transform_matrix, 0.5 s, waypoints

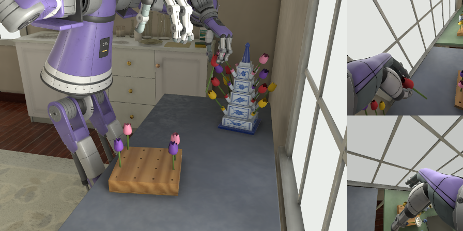R 538 -430 526, 0 0 -100, 97 -26 0, 96, tips 15 -12 123, 21 106 124, 4 106 125, -13 107 122. L 447 87 352, 1 -16 -99, -95 31 -6, 24, tips 15 -26 124, 24 -65 125, 6 -66 125, -10 -40 64. Base. Camera 836 -944 622, -43 81 -40, 88 47 1
right matrix: 0.257 0.966 0.003 0.538 0.966 -0.257 -0.003 -0.430 -0.002 0.003 -1.000 0.526; gripper: 0.096; thumb: 0.015 -0.012 0.123; index: 0.021 0.106 0.124; middle: 0.004 0.106 0.125; ring: -0.013 0.107 0.122
left matrix: -0.315 -0.949 0.011 0.447 -0.937 0.309 -0.163 0.087 0.151 -0.062 -0.987 0.352; gripper: 0.024; thumb: 0.015 -0.026 0.124; index: 0.024 -0.065 0.125; middle: 0.006 -0.066 0.125; ring: -0.010 -0.040 0.064
base: 0.000 0.000 0.000

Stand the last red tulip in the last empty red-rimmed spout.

right matrix: 0.257 0.966 0.002 0.538 0.966 -0.257 -0.004 -0.430 -0.003 0.003 -1.000 0.526
left matrix: -0.020 -0.999 -0.034 0.504 -0.981 0.026 -0.194 0.269 0.195 0.029 -0.980 0.412; gripper: 0.022; thumb: 0.016 -0.027 0.125; index: 0.024 -0.064 0.125; middle: 0.006 -0.065 0.125; ring: -0.010 -0.040 0.065
